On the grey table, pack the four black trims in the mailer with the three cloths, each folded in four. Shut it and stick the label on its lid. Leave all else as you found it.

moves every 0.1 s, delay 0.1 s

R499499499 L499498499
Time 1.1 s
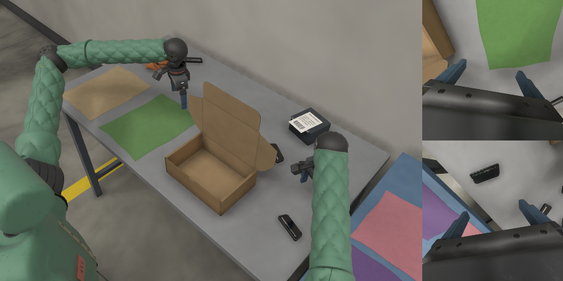C546 R581729412500600500464500593110e545691291 L471725526500600500464500593110e348693546

R495498497500498500500 L497498499500501500500
R490497494500494500493 L493498501500504500493
R482495490500490500500 L488498503500507500500
R476493487500486500495 L483498504500509500495
R473493486500483500500 L480498505500511500500
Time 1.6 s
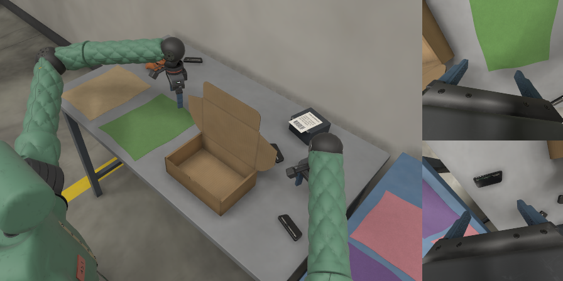C546 R574727408500600500451501587098e544691286 L466725528500600500473500596098e343696546

R472494487500483500495e499501490 L480498506501512500495
R473495488500483501500e499501491 L481498506501511500500
R474494489500483501496e499502492 L481498506500511500496
R475495489500483500500e499502492 L481498506500511500500
R476495490500483500495 L481498506500511500495
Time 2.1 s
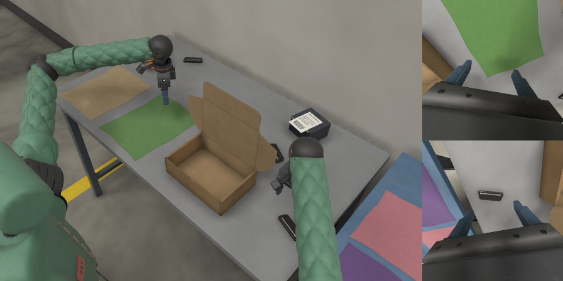C546 R560725402501600500425501566089e543691278 L455725532500600500494500600089e334704545

R475495492500483501500 L480498506500511500500
R476496493500484501495 L481499506500511500495
R477496493500483500500 L481499506500512501500
R478496494500483500495 L481499506500513501495
R478496494500483500500 L480499507500513500500
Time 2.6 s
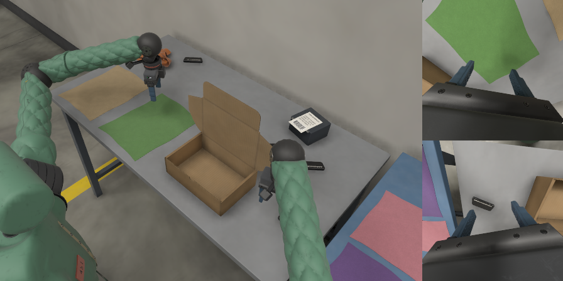C546 R547723399500600500408500538074e542692275 L445725536500600500517500598074e326712543

R478497495500484500495e500500500 L480499507501513500495
R477497496500483501500 L480499507501514500500
R477496496500483501495 L480499507500513500495
R478497497500483500500 L481500507500513500500
R479497498500483500495 L481500507500513500495
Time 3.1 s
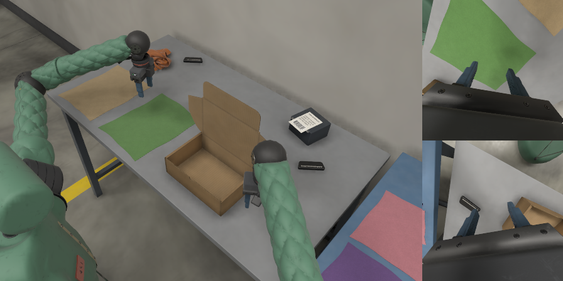C546 R535722397500600500400500507064e542692273 L434726540500600500542500591064e318721540

R479497498500483500500 L480500508500514500500
R480497499500484500495 L480500507500513500495
R480498500500483500500 L480501507501513501500
R480499500500483501500e502501508 L480501508501513500500e487502494
R483498500500486501500 L483500506500511500500e487498494
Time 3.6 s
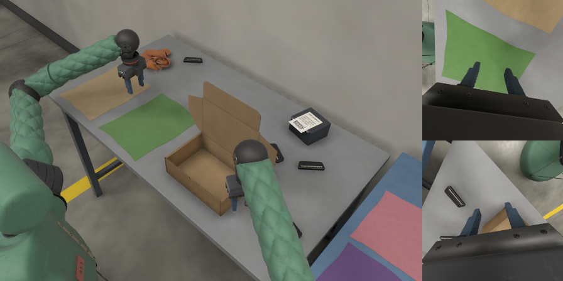C546 R524722398500600500403500474054e543692275 L423727545501600500563500577054e310727536

R487498500500489500500 L487500504500509500500e492498496
R493499500500493500500 L492499502500506500500e496497498
R498499500500498500497 L497499500500502500497
R499498499500500500497 L499498499500500500497
R499499498500500500497 L499498499501500500497
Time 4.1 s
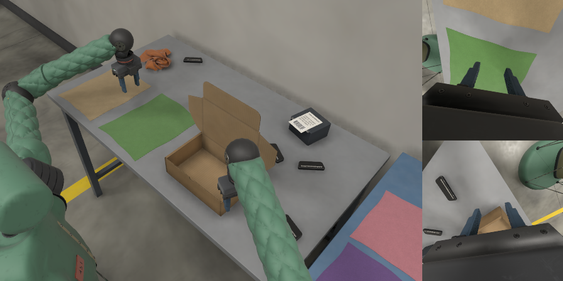C546 R520721398500600500407500464051e543692277 L420728547500600500570500571054e307727534

hold
hold
R500498499 L500499499500500500497
L500499499500500500497
hold
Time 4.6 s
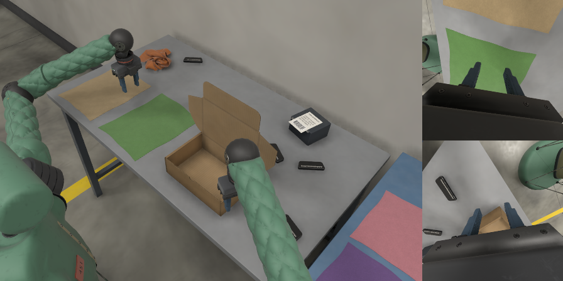C546 R520721398500600500407500464051e543692277 L420728547500600500570499571051e307727534

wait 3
R499498498 L499497498
R499498497 L499496497
hold
hold
R499498499
hold
R499499499
L500499499
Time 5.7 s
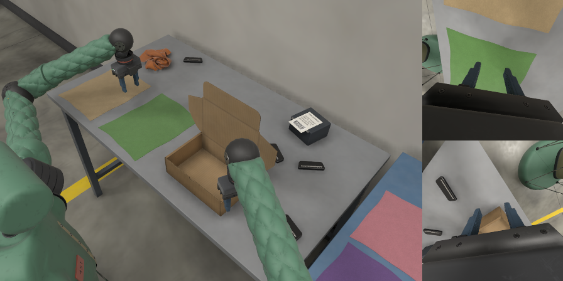C546 R520721398500600500407500464051e543692276 L420727547500600500570499571051e307727534

Re502501503 Le501493501
Re502499502 Le499490500
Re502497502 L499498498e498489499
Re502496502 Le498489499
Re502495502 L499499499e498487499
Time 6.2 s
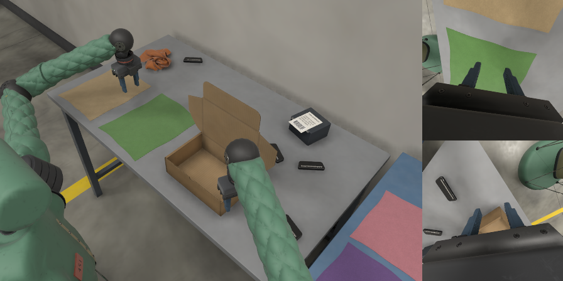C546 R520721398500600500407500464051e543690276 L420727547500600500570499571051e305723533

Re502496502 Le498486498
R500500499e502494501 Le498484498
Re502493501 L500498498500500500500e498483499
R499500498e502495502 Le499485499
Re502494502 L499498499e498483498
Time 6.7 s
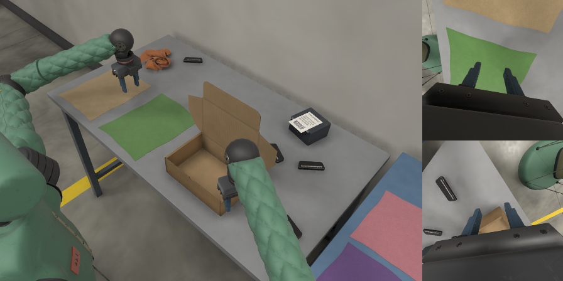C546 R520721398500600500407500464051e544686275 L420727547500600500570500571051e302716532

R499499499e502492502 Le497479498
Re502492502 Le497480498
Re502492502 Le498480499
Re501493502 Le499480499
Re501493502 Le499481499
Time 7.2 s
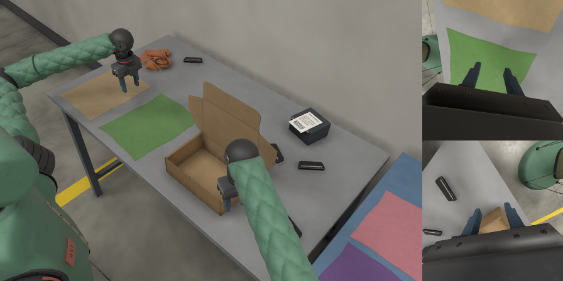C546 R520721398500600500407500464051e544681275 L420727547500600500570500571051e299706530

Re501492502 Le499480499
Re501492502 Le499479499
R499498499e501491502 Le500478500
Re501492502 Le500480500
Re501496502 Le502485501
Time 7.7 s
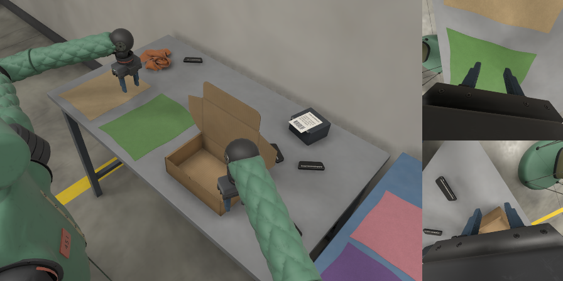C546 R520721398500600500407500464051e544675274 L420727547500600500570500571051e297696528

Re501497502 L500497499e503488502
Le502492502
R500497499
L499497498
hold
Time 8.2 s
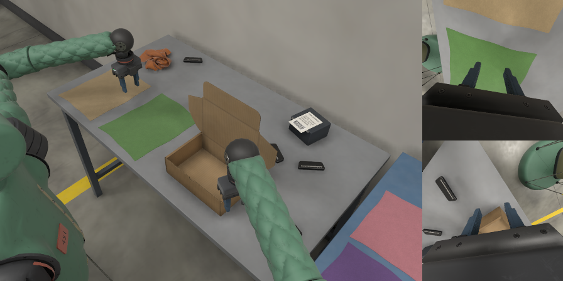C546 R520721398500600499407500464051e544674274 L420727547500600500570500571051e296694528

hold
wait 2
L501498498
L502498497 B500501501
L504498495 B500503503
L506498494500501500500 B500504504
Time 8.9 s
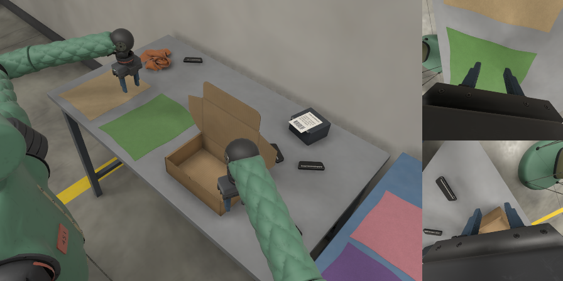C546 R520721398500600500407500464051e545673275 L420727546500600500570500571051e296693528

L507498494 B499505504
L509498493500501500500 B499505505
L510498491500501500500 B500506506
R500498498501500500500 L513497489500501500500 B500507508
R500499499 L515498488500502500500 B499508509
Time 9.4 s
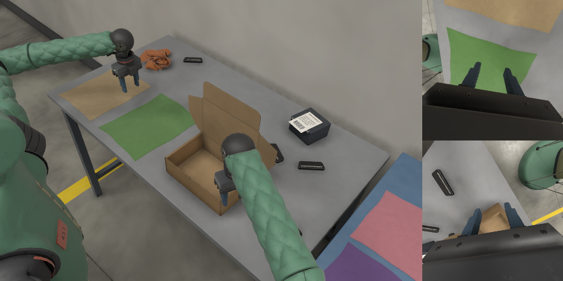C546 R518721404500600500408500462051e545674282 L420727546500600500570500571051e296689533

L515499488500502500500 B499509509
L516498486500502499500 B499510509
L518498485500502499500 B499511511
L520498485500502500500 B499512512
L522498483500503500500 B499513512
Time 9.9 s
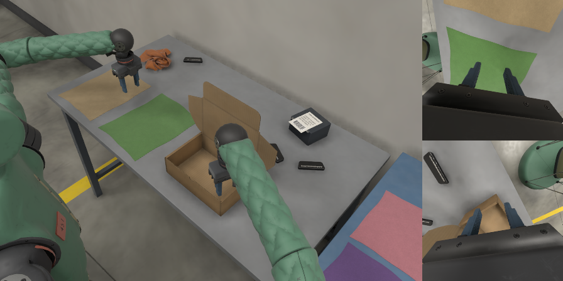C546 R513721414500600500409500458051e545674294 L420727546500600500570500572051e294684540

L522498483500503500500 B499513512
L523498482500502500500 B498513513
L524498481500503500500 B498514514
L525497479500503500500 B499515515
L526498480500503499500 B499515515
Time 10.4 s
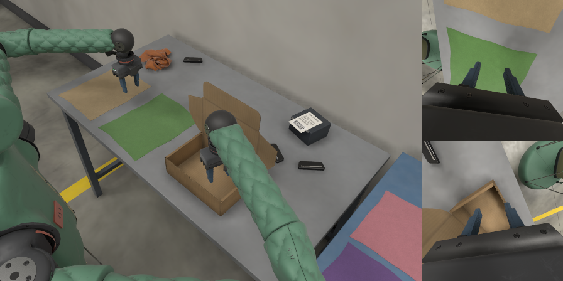C546 R506721428500600500411500454051e544674309 L420727546500600500570500571051e294677550

L527498479500503499500e533482513 B498516516
L527498479500503500500e535479513 B498516516
L528497478500503500500 B499516516
L528498478500503500500 B499516516
L530498477500503500500 B498517517
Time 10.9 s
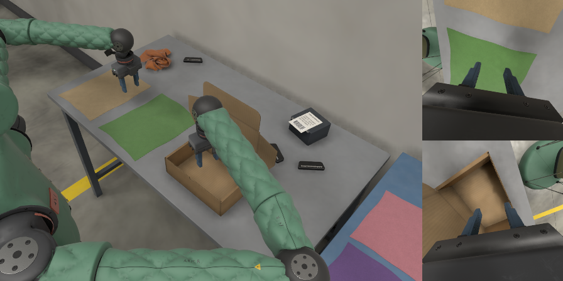C546 R497721444500600500414500448051e542673328 L420727547500600500570500572051e294667560

L529499478500504499500 B498517517
L528498478500504499500 B498517517
L528498477500503500500 B498517517
L529498477500503500500e544483510 B498517516
L530498477500503500500e544482509 B499517516
